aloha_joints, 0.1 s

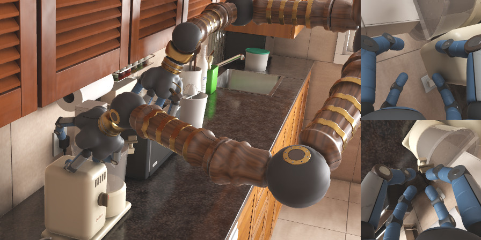R joints 13 87 -95 101 64 -78 96, 681 147 272, 37 13 -92, 93 -9 36, 34, tips 0 -27 179, 26 0 179, 0 26 179, -26 0 179. L joints 80 66 -93 107 77 -41 32, 766 352 257, 65 -47 -60, -76 -33 -56, 85, tips 0 50 178, 54 0 179, 0 -54 179, -52 -3 178. Torso joints 502. Camera 145 1532 801, 28 -91 -32, -95 -31 7
[1.390, 1.156, -1.626, 1.861, 1.346, -0.722, 0.554, 0.43, 0.000, 0.050, 0.178, 0.054, 0.000, 0.179, 0.000, -0.054, 0.179, -0.052, -0.003, 0.178, 0.227, 1.514, -1.666, 1.771, 1.112, -1.356, 1.670, 0.17, 0.000, -0.027, 0.179, 0.026, 0.000, 0.179, 0.000, 0.026, 0.179, -0.026, 0.000, 0.179, 0.502]

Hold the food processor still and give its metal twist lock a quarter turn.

[1.388, 1.146, -1.638, 1.853, 1.330, -0.715, 0.551, 0.53, 0.000, 0.068, 0.182, 0.055, 0.000, 0.179, 0.000, -0.055, 0.179, -0.061, 0.008, 0.180, 0.194, 1.505, -1.681, 1.725, 1.105, -1.336, 1.667, 0.17, 0.000, -0.027, 0.179, 0.027, 0.000, 0.179, 0.000, 0.027, 0.179, -0.027, 0.000, 0.179, 0.501]
